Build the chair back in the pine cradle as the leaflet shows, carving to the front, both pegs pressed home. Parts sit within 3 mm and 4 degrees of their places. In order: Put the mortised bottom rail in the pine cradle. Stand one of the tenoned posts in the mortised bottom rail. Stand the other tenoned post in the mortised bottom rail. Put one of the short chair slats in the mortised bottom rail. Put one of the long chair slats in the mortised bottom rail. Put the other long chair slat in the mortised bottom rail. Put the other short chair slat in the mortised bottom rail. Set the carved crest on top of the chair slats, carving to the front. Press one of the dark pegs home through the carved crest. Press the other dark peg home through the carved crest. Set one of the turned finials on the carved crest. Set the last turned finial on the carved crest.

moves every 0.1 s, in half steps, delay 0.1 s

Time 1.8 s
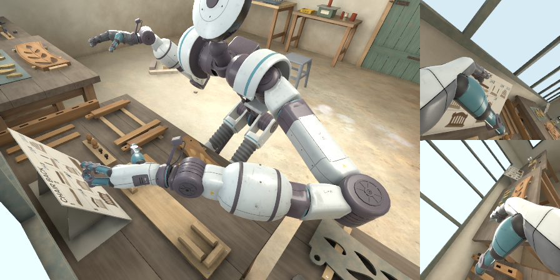C540 R363610557451524416413495550119t521486652i530630654m506630655e493676619 L434624369432521571573502569119t521513652i530370654m506370654e604623340

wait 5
Re505496497 Le501494502
hold
Re508494494 Le501490502
R500502500 L500506500
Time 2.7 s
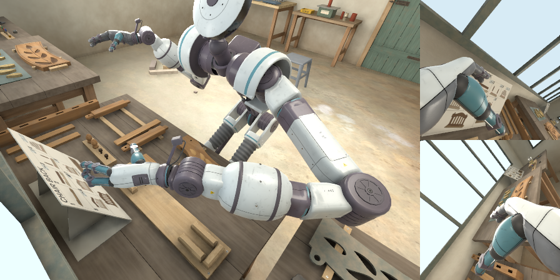C540 R363610557451524416413495549119t521486652i530630654m506630655e494675619 L434623369432521571573502569119t521513652i530370654m506370654e604622340

R500500500e508494494 Le501490502
Re509494496 L500504500
Re510492493 Le501486502
Re510492493 Le501488502
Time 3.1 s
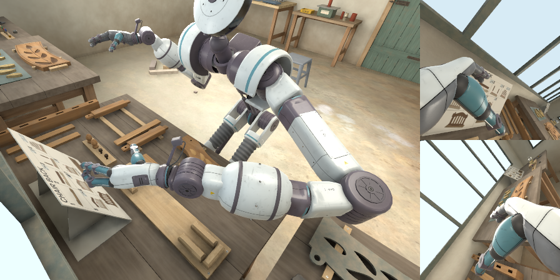C540 R363610557451524416413495549119t521486652i530630654m506630655e495674618 L434624369432521571573502569119t521513652i530370654m506370654e604620341

Re510492493 Le501486502
Re510490493 Le501486502
Re510490493 Le501486502
Re512490492 Le501484502
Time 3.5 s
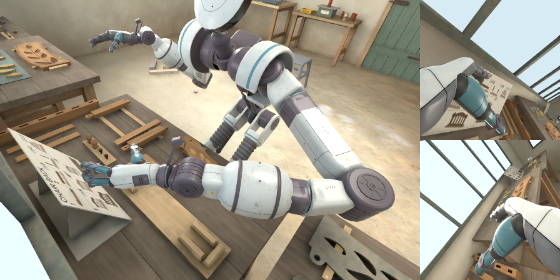C540 R363610557451524416413495549119t521486652i530630654m506630655e497673616 L434624370432521571573502569119t521513652i530370654m506370654e604618341

Re514490491 Le501484502
R501500502e513488489 Le499482503
Re513488489 Le499482503
Re513488489 Le499480503
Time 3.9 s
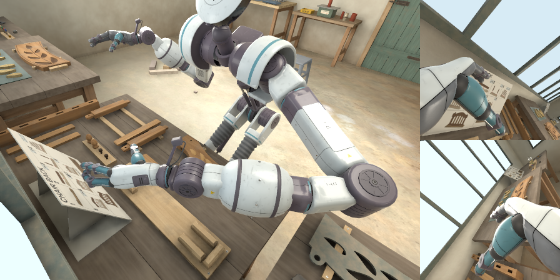C540 R363610557451524416413495549119t521486652i530630654m506630655e499671615 L434624369432520571573502569119t521513652i530370654m506370654e604614341

R498502501e514486491 Le499480503
Re515484490 Le499478503
Re514484489 L501502497e499476503
R501500502e514486489 Le498474501
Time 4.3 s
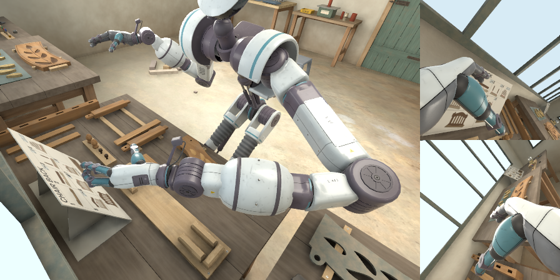C540 R363610557451524416413495549119t521486652i530630654m506630655e502668613 L434624370433520571573502569119t521513652i530370654m506370654e604610342

Re514484489 Le498472501
Re514484489 Le497468499
Re514482489 Le496462497
Re514482489 Le493452495
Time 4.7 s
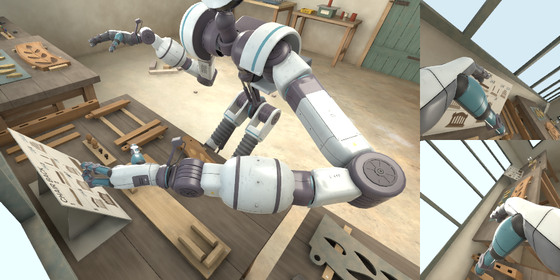C540 R363610557451524416413495549119t521486652i530630654m506630655e505665610 L434624370433520571573502568119t521513652i530370654m506370654e604605342

Re511486490 L501500497500498500500e492450493
Re515480486 Le490444494
R501498502e518474482 Le488442494
Re517478485 Le487452495
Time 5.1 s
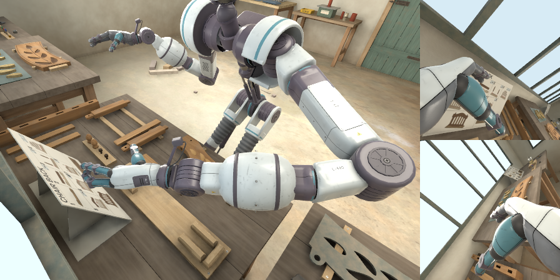C540 R363610557451524416413495549119t521486652i530630654m506630655e508662608 L434623369432520571572503569119t521513652i530370654m506370654e602595341

Re516480488 Le490464498
Re513480489 Le491470500
Re513480489 Le492472502
Re513480489 Le492474502
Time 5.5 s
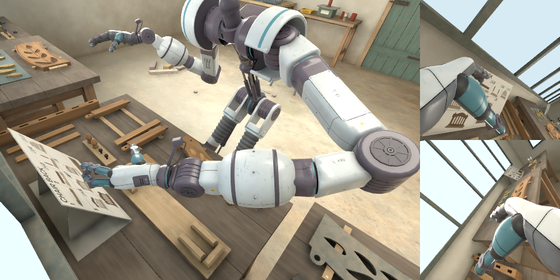C540 R363610557451524416413495549119t521486652i530630654m506630655e511657605 L434624370432520571573502569119t521513652i530370654m506370654e600587340

R499500503e513480489 Le492474502
Re512480488 L500500500e492474502
Re512480488 Le492476502
Re511480490 Le492476502
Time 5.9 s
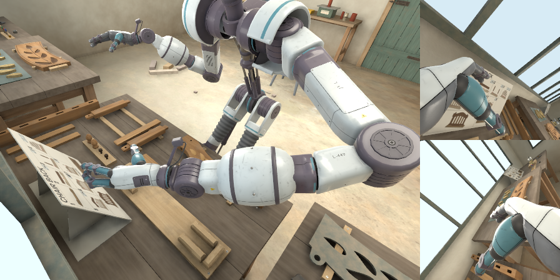C540 R363610557451524416413495549119t521486652i530630654m506630655e513653603 L434624370432520571573502569119t521513652i530370654m506370654e598582340

Re512480492 Le492478502
Re511482490 L501500497e492478502
Re511482490 Le493478503
Re509484491 Le493480503
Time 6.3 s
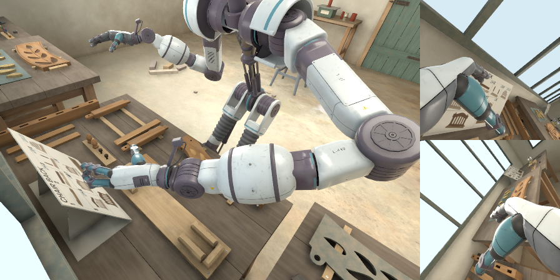C540 R363610557451524416413495549119t521486652i530630654m506630655e516650601 L434624369432520571573502569119t521513652i530370654m506370654e597577341

Re507484492 Le493480503
R501500502e508484494 Le493482503
Re508484494 Le493482503
hold
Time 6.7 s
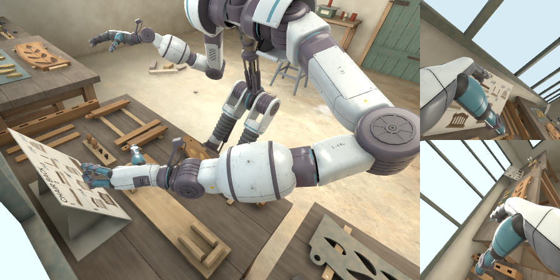C540 R363610557451524416413495549119t521486652i530630654m506630655e517646599 L434624369432520571573502569119t521513652i530370654m506370654e595573341

R500500500500502500500e505488493 L500498500e495484503
Re505488493 Le495484503
hold
Re503490496 Le495490503
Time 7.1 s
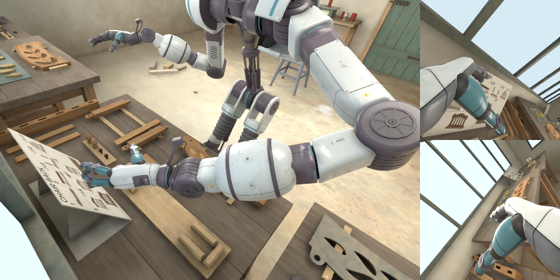C540 R363610557451524416413495550119t521486652i530630654m506630655e519644598 L434623369432520571573503569119t521514652i530370654m506370654e594570342

R500498500 L500500500
R500494500e501490497 Le496486502
Re503492496
hold
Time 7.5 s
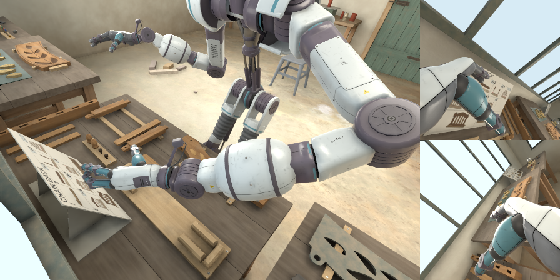C540 R363610557451524416413495550119t521486652i530630654m506630655e519642598 L434624370433520571573502569119t521514652i530370654m506370654e593568342

L500498500
L500500500
hold
hold
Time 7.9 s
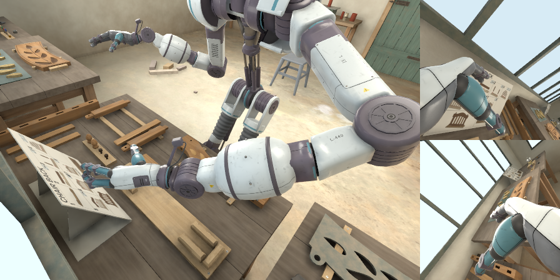C540 R363610557451524416413495550119t521486652i530630654m506630655e520642597 L434624370433520571573502569119t521514652i530370654m506370654e592567342

L500500500
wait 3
B498501503
B491503515
B481505532
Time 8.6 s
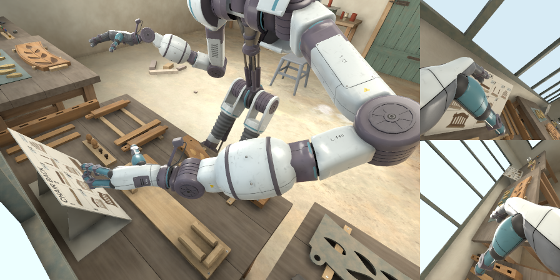C540 R363610556451524416413495549119t521486652i530630654m506630655e520642597 L435624369432521571572502569119t521514652i530370654m506370654e593567342

B470507550
B462509563
L508494503 B457510571
B456510572
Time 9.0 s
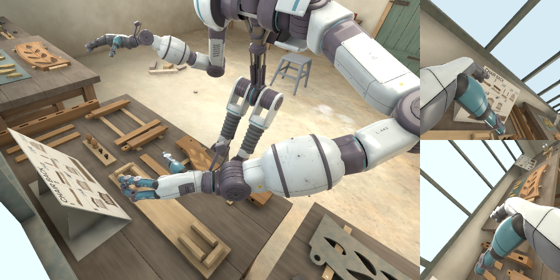C540 R369610535464524410407495536119t521486652i530630654m506630655e518641598 L467624361423521560562502579119t521514652i530370654m506370654e621567354

B459509567
B466508557
B475506543
B486504525
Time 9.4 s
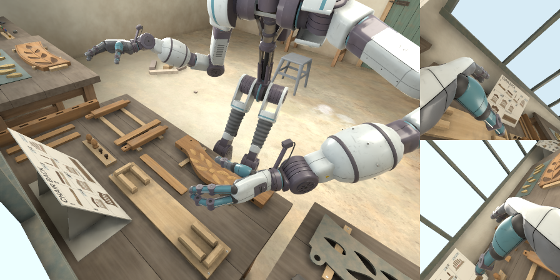C540 R381609512480524405402495519119t521486652i530630654m506630655e516642600 L508623357413520545547502588119t521514652i530370654m506370654e663567380

hold
hold
hold
hold
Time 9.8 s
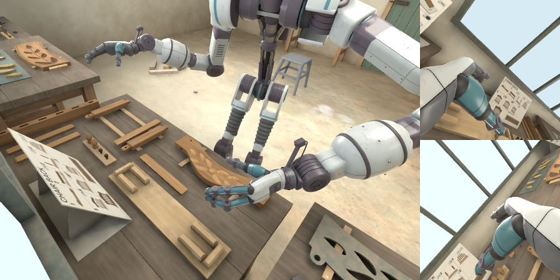C540 R382610508483524405402495517119t521486652i530630654m506630655e515642600 L513624357412520543544502590119t521514652i530370654m506370654e672567387

hold
hold
hold
hold
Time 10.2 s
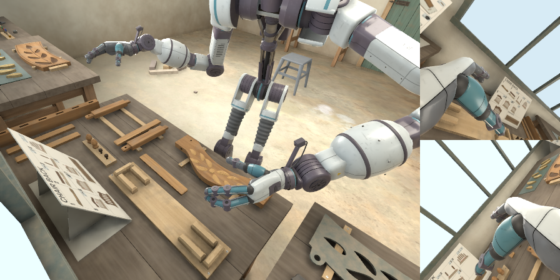C540 R383609508483524404402495517119t521486652i530630654m506630655e515642600 L514623357412520543544502590119t521514652i530370654m506370654e672567386

hold
hold
hold
hold
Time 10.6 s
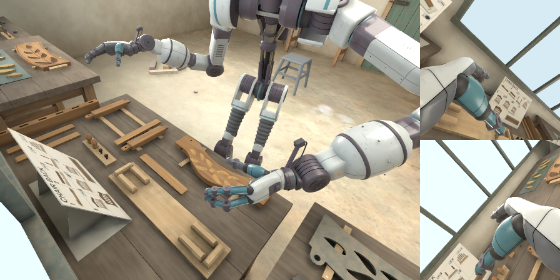C540 R382610508483524404401495517119t521486652i530630654m506630655e515642600 L514624357412520543544502590119t521514652i530370654m506370654e672567386

Li502500500m501500500
Li503500500m502500500
Li503500500m503500500
hold
hold
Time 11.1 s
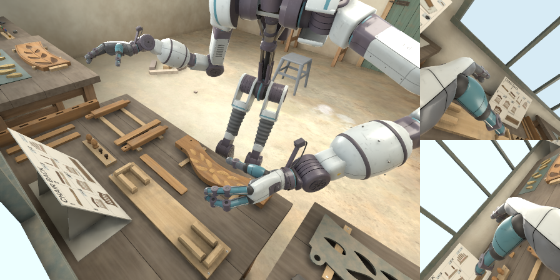C540 R382610508483524404401495517119t521486652i530630654m506630655e515642600 L514624357412520543544502590119t521514652i533371654m508370654e672567386

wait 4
Ri502500500m501500500
Ri503500500m502500500
Ri503500500m503500500
hold
hold
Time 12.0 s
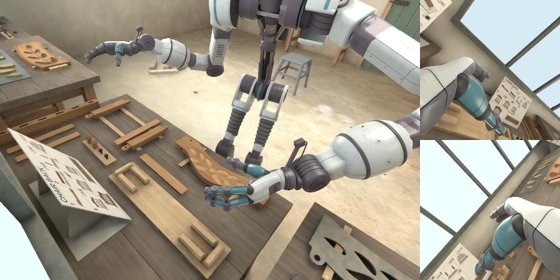C540 R382610508483524404401495517119t521486652i533629654m508630655e515642600 L514624357412520543544502590119t521514652i533371654m509370654e672567386

hold
hold
R489510492501500497500t500501500i500496501m500498500 L509502505495500498500
R477524484504502494500t500505501i500492501m500495500 L520506508488502497500
R455540475507504488500t500508501i500489501m500492500 L537512517477504493500
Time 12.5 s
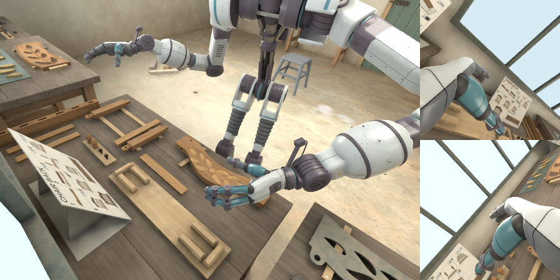C540 R381611507483525405401496517119t521487652i533627654m509629654e514642600 L515624357412522543544504589119t521514652i533371654m509370654e672567387

R437548471509506482500t500510501i501489500m500490500 L548514526470504492500
R421556469513506476500t500511501i501490500m500489500 L562516532464504491500
R414560473515508475500t500511500i500490500m500489500 L569514538463506489500
R411560476518512478500t500511500i500490500m500489500 L573512540462506490500
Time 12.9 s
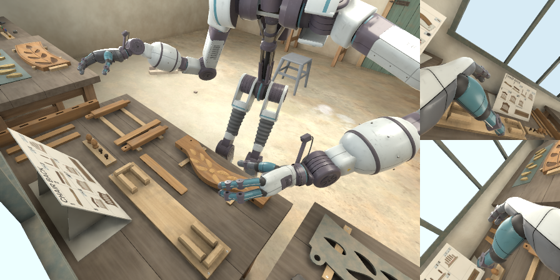C540 R368621501484533407402508520096t522499653i534613655m509617654e503645592 L525627362415536538547520586119t521514652i533371654m509370654e680566392

R413562476519514480500t500511500i500489500m500489500 L572512543462506490500
R415562477523518482500t500511500i500490500m500489500 L571510541463506491500
R414562479524520486500t500510500i500496500m500490500 L571508541463506491500
R413564482524522490500t500503500i500497500m500495500 L569510542463506489500
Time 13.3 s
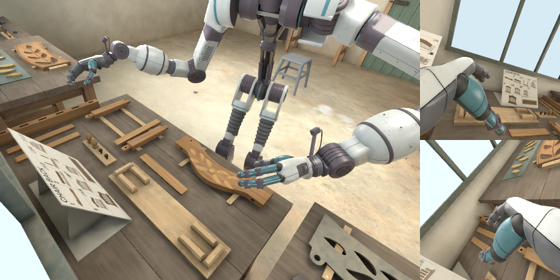C540 R351634497481547414406518530069t522513653i534600655m509603654e486646583 L540630370419551529552539576119t521514652i533371654m509370654e693562401

R415566481523522493500t500503500m500496500 L570510544463506489500
R416566483525524497500t500501500i500498500m500499500 L569510547463506489500
R414562484525526501500t500512499i499493499m500494499 L571512546463506491500
R411556481524528504500t500501500i500499500m500499500 L571514546463506491500
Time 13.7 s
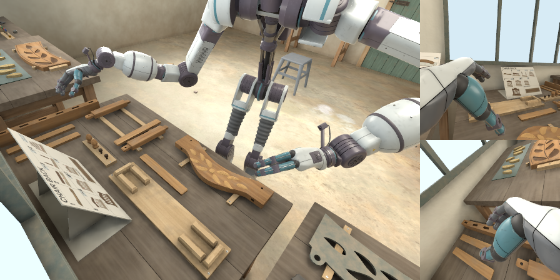C540 R333648493472561426413516546062t522517653i534598655m509599655e474646569 L555633378424563516558553562119t521514652i533371654m509370654e703556411

R410552479523528507500i500501500e450496406 L573518545462506490500
R412548478521526507500e454492409 L575520546463506489500
R422550482520522508500t500498500e460490417 L578524547463506489500
R447552488514516506500m500501500e477494438 L578530547463506489500
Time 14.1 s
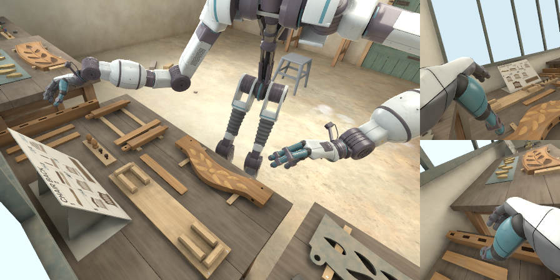C540 R315659490458569441422506562060t522518653i534598655m509598654e464645552 L570636387429570501563564544119t521514652i533371654m509370654e711548420

R471554494509510505500 L579534544463506489500
R488544499 L581540543463506489500
R497530499 L583546542462506490500
R501516502 L584554540462506490500
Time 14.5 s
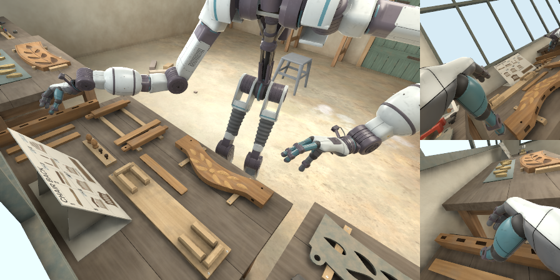C540 R309668489454571447425500566060t522518653i534598655m509598654e461644543 L586643395434573484569568524119t521514652i533371654m509370654e715540427

L584560535463506489500
L584564531463506489500
L580566528463506489500
L577564525463504489500
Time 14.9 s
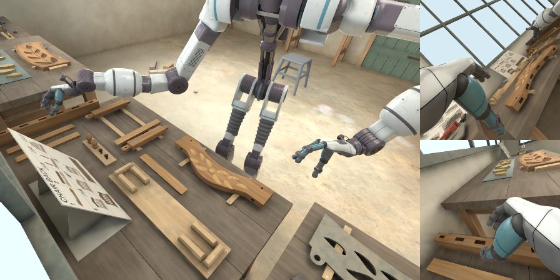C540 R309669489453571447425500566060t522518653i534598655m509598654e462645543 L603655401438571466574567503119t521514652i533371654m509370654e717538430

L571558523466504490500
L565546524473504491500
L555532522480502492500
L540520518486502494500
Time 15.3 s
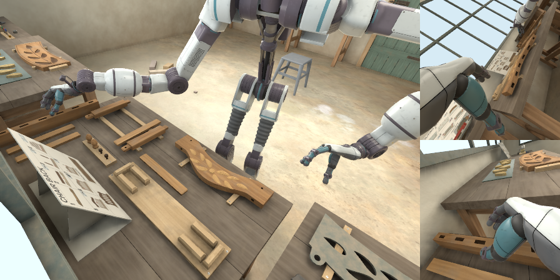C540 R309669489453571447425500566060t522518653i534598655m509598654e462645543 L617665406441565453578561487119t521514652i533371654m509370654e716541429

L526512512491500495500
L512506507
hold
hold
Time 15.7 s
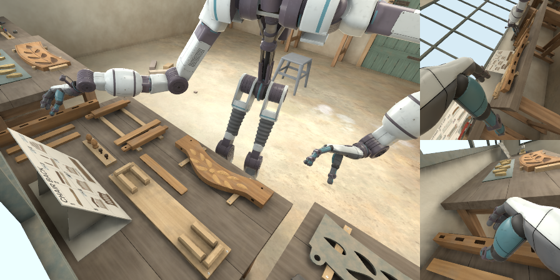C540 R309669489453571447425500566060t522518653i534598655m509598654e462645543 L622667408442564450579559484119t521514652i533371654m509370654e716541429

hold
R500516496
R499530494
R501542493
R498538496
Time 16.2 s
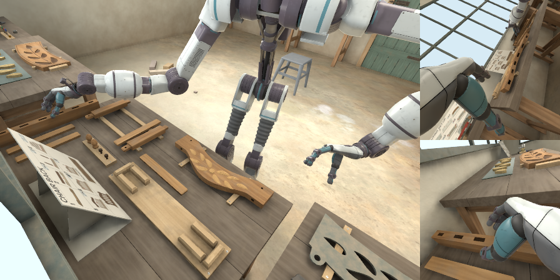C540 R309673488453571447425500566060t522518653i534598655m509598654e462645542 L622667408442564450579559484119t521514652i533371654m509370654e716541429

R499540498500502500500
R500536500
R501532502
R501522502e500500504
